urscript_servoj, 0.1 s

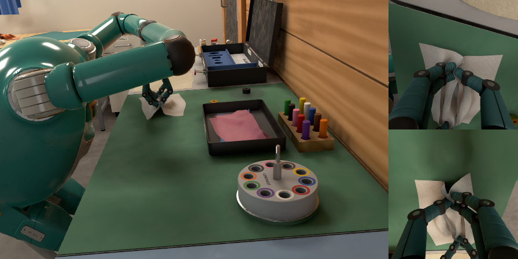R joints 131 29 -71 106 101 -92 -71, 359 90 42, -1 1 -100, -100 4 1, 0, tips 0 -11 143, 12 4 142, -12 0 146. L joints 104 98 -58 141 -75 87 76, 353 254 20, -2 -1 -100, 99 11 -2, 0, tips 0 10 141, 12 -3 143, -12 -2 145. Torso joints 298. Base. Camera 381 -1054 433, 8 91 -40, 99 -11 -7
servoj([2.2781, 0.5007, -1.2478, 1.8584, 1.7591, -1.6074, -1.2334]) # right
rq_move(255) # right
set_thumb([0.000, -0.011, 0.143]) # right
set_index([0.012, 0.004, 0.142]) # right
set_middle([-0.012, 0.000, 0.146]) # right
servoj([1.8143, 1.7090, -1.0163, 2.4657, -1.3017, 1.5256, 1.3327]) # left
rq_move(255) # left
set_thumb([0.000, 0.010, 0.141]) # left
set_index([0.012, -0.003, 0.143]) # left
set_middle([-0.012, -0.002, 0.145]) # left
set_torso([0.298])
set_base([0.000, 0.000, 0.0000])

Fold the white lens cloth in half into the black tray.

servoj([2.2952, 0.5004, -1.2349, 1.8445, 1.7796, -1.6260, -1.2324]) # right
set_thumb([0.000, 0.011, 0.131]) # right
set_index([0.012, -0.006, 0.137]) # right
set_middle([-0.012, -0.023, 0.132]) # right
servoj([1.8439, 1.7100, -0.9896, 2.4589, -1.2645, 1.5600, 1.2971]) # left
set_thumb([0.000, -0.009, 0.132]) # left
set_index([0.012, 0.012, 0.135]) # left
set_middle([-0.012, 0.019, 0.134]) # left
set_base([0.000, 0.000, 0.0001])
